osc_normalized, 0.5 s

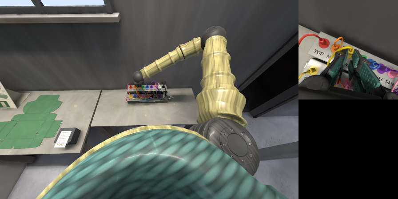R 743 -292 142, 48 -17 -86, -35 -94 -1, 13. Base. Head -30 54. Camera 114 -38 839, 50 -29 -81, -51 -86 0

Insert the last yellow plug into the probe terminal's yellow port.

[-0.006, 0.008, -0.084, 0.007, -0.021, -0.001, 1.00, 0.000, 0.000, 0.000, 0.000, 0.000]
